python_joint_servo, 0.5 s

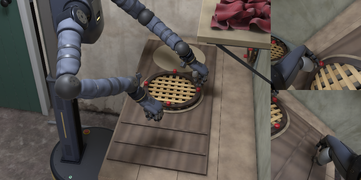R joints 33 74 -71 121 18 -50 75, 430 -317 125, 0 0 -100, 100 -5 0, 14, tips 15 26 124, 15 67 126, 6 43 74, -10 40 66, -21 39 60. L joints 47 9 -66 67 16 -62 55, 630 13 89, 0 0 -100, -100 6 0, 0, tips 15 -41 123, 17 -53 125, 6 -44 70, -10 -40 62, -21 -40 56. Torso joints 860. Base. Camera 541 -1525 1285, -12 76 -63, 99 15 -1
right.servo_j([0.567, 1.287, -1.238, 2.107, 0.309, -0.881, 1.311])
right.gripper.move(0.014)
right.move_thumb(0.015, 0.026, 0.124)
right.move_index(0.015, 0.067, 0.126)
right.move_middle(0.006, 0.043, 0.074)
right.move_ring(-0.010, 0.040, 0.066)
right.move_little(-0.021, 0.039, 0.060)
left.servo_j([0.824, 0.162, -1.145, 1.163, 0.278, -1.073, 0.968])
left.gripper.move(0.000)
left.move_thumb(0.015, -0.041, 0.123)
left.move_index(0.017, -0.053, 0.125)
left.move_middle(0.006, -0.044, 0.070)
left.move_ring(-0.010, -0.040, 0.062)
left.move_little(-0.021, -0.040, 0.056)
torso.move(0.860)
base.move(0.000, 0.000, 0.000)

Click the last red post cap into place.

right.servo_j([0.566, 1.287, -1.238, 2.107, 0.306, -0.881, 1.313])
right.move_thumb(0.015, 0.027, 0.124)
right.move_ring(-0.010, 0.040, 0.065)
left.servo_j([0.822, 0.168, -1.143, 1.178, 0.278, -1.082, 0.970])
left.gripper.move(0.001)
left.move_thumb(0.015, -0.038, 0.124)
left.move_index(0.017, -0.056, 0.126)
left.move_middle(0.006, -0.044, 0.074)
left.move_ring(-0.010, -0.040, 0.066)
left.move_little(-0.021, -0.040, 0.059)
